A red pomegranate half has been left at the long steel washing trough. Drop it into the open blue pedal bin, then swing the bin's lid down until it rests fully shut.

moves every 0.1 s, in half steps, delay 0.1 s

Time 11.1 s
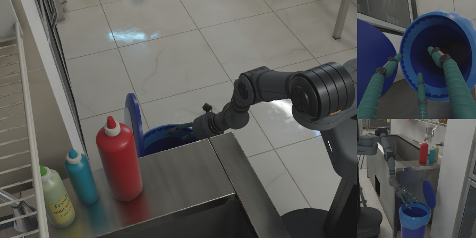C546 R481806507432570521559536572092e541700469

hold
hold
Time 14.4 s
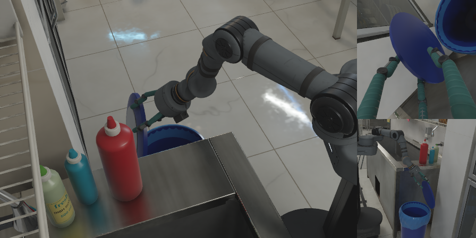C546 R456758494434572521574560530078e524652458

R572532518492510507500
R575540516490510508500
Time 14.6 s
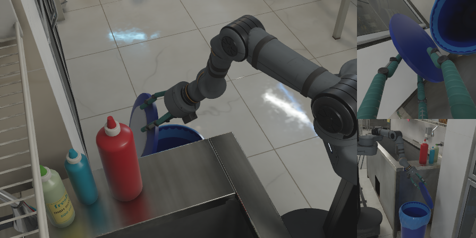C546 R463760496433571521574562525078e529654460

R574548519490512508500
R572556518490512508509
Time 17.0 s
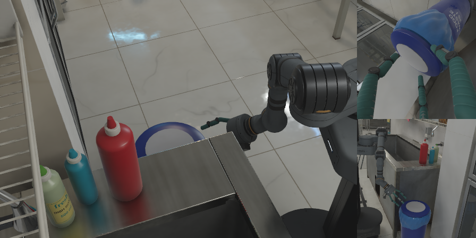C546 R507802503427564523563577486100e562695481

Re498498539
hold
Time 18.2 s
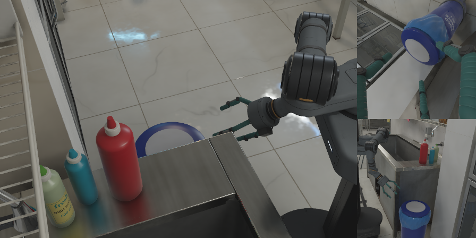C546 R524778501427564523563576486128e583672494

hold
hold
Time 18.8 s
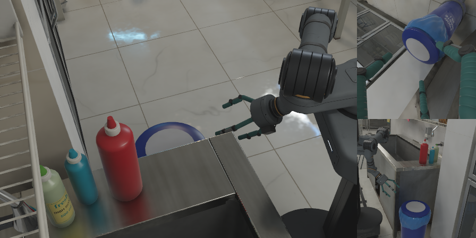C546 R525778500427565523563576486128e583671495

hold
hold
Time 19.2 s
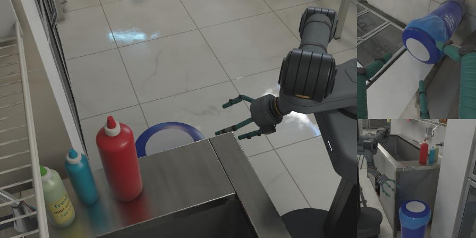C546 R525778501427564523563576486128e583671495

hold
hold
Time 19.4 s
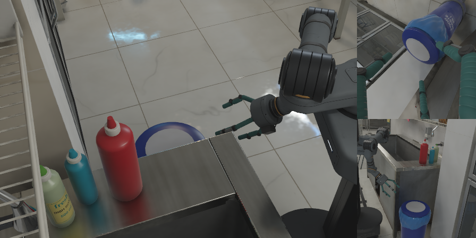C546 R525778501427564523563576486128e583671495

done
